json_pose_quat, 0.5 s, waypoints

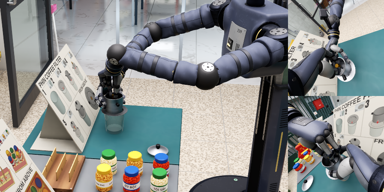R 641 33 118, -10 87 -48, 99 11 0, 60, tips 15 9 124, 23 84 125, 6 83 125, -10 43 56, -22 42 51. L 640 39 155, 0 3 -100, -1 100 3, 12, tips 16 -33 124, 24 -59 125, 6 -61 125, -9 -41 57, -22 -41 51. Base. Camera 1066 1636 929, -29 -86 -43, -95 31 2
{"right": {"position": [0.641, 0.033, 0.118], "rotation": [0.381, -0.575, -0.639, -0.340], "gripper": 0.060, "thumb": [0.015, 0.009, 0.124], "index": [0.023, 0.084, 0.125], "middle": [0.006, 0.083, 0.125], "ring": [-0.010, 0.043, 0.056], "little": [-0.022, 0.042, 0.051]}, "left": {"position": [0.640, 0.039, 0.155], "rotation": [0.002, 0.006, -1.000, -0.016], "gripper": 0.012, "thumb": [0.016, -0.033, 0.124], "index": [0.024, -0.059, 0.125], "middle": [0.006, -0.061, 0.125], "ring": [-0.009, -0.041, 0.057], "little": [-0.022, -0.041, 0.051]}, "base": [0.000, 0.000, 0.000]}

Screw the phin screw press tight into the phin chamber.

{"right": {"position": [0.640, 0.035, 0.118], "rotation": [0.381, -0.575, -0.640, -0.340], "gripper": 0.045, "thumb": [0.017, 0.047, 0.116], "index": [0.022, 0.067, 0.124], "middle": [0.006, 0.066, 0.121], "ring": [-0.010, 0.044, 0.055], "little": [-0.021, 0.041, 0.052]}, "left": {"position": [0.639, 0.040, 0.155], "rotation": [-0.005, 0.439, -0.898, -0.015], "gripper": 0.023, "thumb": [0.015, -0.028, 0.124], "index": [0.024, -0.066, 0.125], "middle": [0.006, -0.066, 0.125], "ring": [-0.010, -0.040, 0.062], "little": [-0.022, -0.040, 0.056]}, "base": [-0.001, 0.000, 0.000]}
